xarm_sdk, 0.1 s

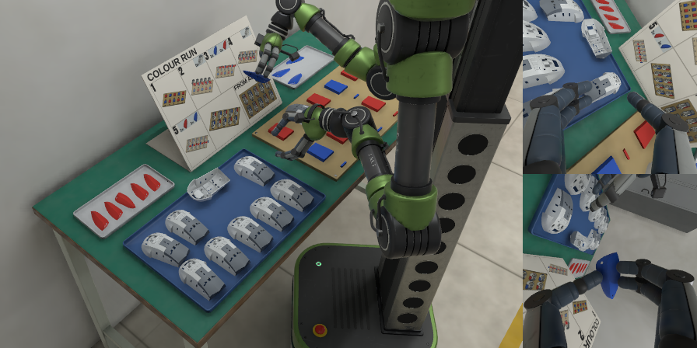R 370 -178 228, 23 92 -31, -35 37 86, 18, tips 0 -18 129, 12 17 130, -12 17 131. L 307 -37 122, 76 -1 -65, 29 -89 36, 49, tips 0 34 145, 12 -33 147, -12 -33 146. Base. Camera 292 1016 1050, 4 -71 -70, -100 -6 0
right.set_servo_cartesian([370.0, -178.0, 227.6, 109.8, 24.2, 174.5])
right.set_gripper_position(118)
right.move_thumb(0.0, -17.9, 129.0)
right.move_index(11.5, 16.6, 130.1)
right.move_middle(-11.5, 16.9, 130.5)
left.set_servo_cartesian([306.5, -37.1, 121.8, 151.1, -42.0, 38.4])
left.set_gripper_position(332)
left.move_thumb(0.0, 33.7, 145.5)
left.move_index(11.5, -32.8, 146.7)
left.move_middle(-11.5, -32.6, 146.4)
base.move(0.0, 0.0, 0.0)

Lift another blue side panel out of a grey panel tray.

right.set_gripper_position(107)
right.move_thumb(0.0, -17.2, 128.4)
right.move_index(11.5, 15.2, 129.0)
right.move_middle(-11.5, 15.5, 129.6)
left.set_servo_cartesian([311.8, -32.7, 121.4, 150.4, -41.0, 40.9])
left.set_gripper_position(359)
left.move_thumb(0.0, 36.7, 145.5)
left.move_index(11.5, -35.8, 146.7)
left.move_middle(-11.5, -35.6, 146.4)
base.move(-0.2, 0.0, 0.0)
